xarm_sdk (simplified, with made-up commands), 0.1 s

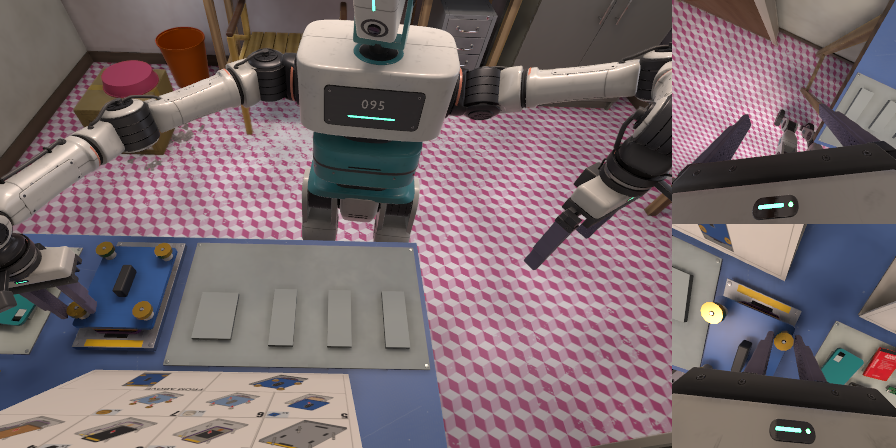R 558 -532 70, 0 0 -100, 35 -94 0, 38. L 399 354 216, 0 0 -100, 58 -81 0, 128. Base. Camera 797 -23 743, -60 -4 -80, -10 99 3
right.set_servo_cartesian([557.8, -531.7, 69.8, 179.9, -0.2, 20.2])
right.set_gripper_position(253)
left.set_servo_cartesian([398.6, 353.6, 216.5, -179.9, 0.2, 35.4])
left.set_gripper_position(850)
base.move(0.0, 0.0, 0.0)

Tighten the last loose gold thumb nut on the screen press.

right.set_servo_cartesian([558.0, -531.4, 69.8, 179.9, -0.2, 20.1])
right.set_gripper_position(144)
left.set_servo_cartesian([398.4, 353.8, 216.2, -179.9, 0.2, 35.4])
